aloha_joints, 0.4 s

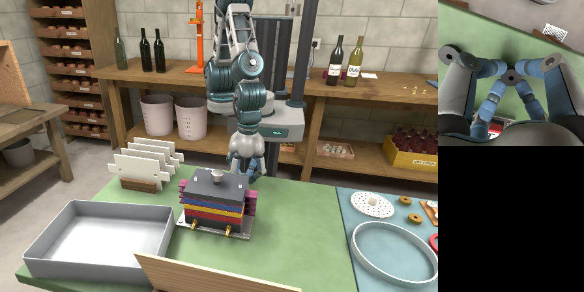R joints 48 -75 16 134 0 30 -35, 421 7 27, 0 0 -100, 46 89 0, 24, tips 0 -21 156, 21 0 157, 0 22 156, -22 0 157. Torso joints 545. Base. Camera 1117 76 510, -86 -19 -48, -22 98 1
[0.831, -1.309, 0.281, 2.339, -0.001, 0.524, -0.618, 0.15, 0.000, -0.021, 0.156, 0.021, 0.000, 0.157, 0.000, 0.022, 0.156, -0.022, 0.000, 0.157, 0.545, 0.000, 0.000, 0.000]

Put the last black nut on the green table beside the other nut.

[0.830, -1.305, 0.311, 2.342, -0.001, 0.488, -0.620, 0.06, 0.000, -0.015, 0.154, 0.008, 0.000, 0.151, 0.001, 0.010, 0.151, -0.009, 0.000, 0.151, 0.545, 0.000, 0.000, 0.000]
